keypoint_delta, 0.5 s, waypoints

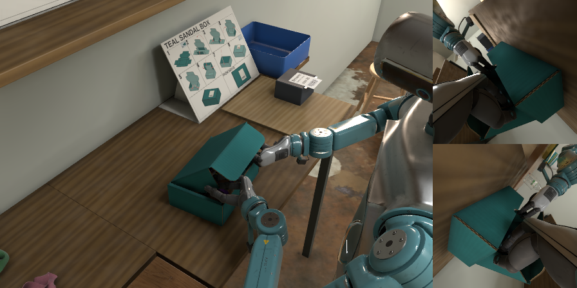R 67 748 918, -84 7 54, -54 0 -84, 0, tips 16 27 124, 20 41 122, 4 42 123. L -14 745 768, -91 7 41, -41 0 -91, 0, tips 17 -28 124, 20 -42 123, 4 -41 122. Base. Camera 853, 0 62 78, 100 1 0

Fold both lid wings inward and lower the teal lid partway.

R500501500500500499500500499t502514496i498490495m501498498 L494497485497501494503501507t500505499i500491501m500493500 B500500500
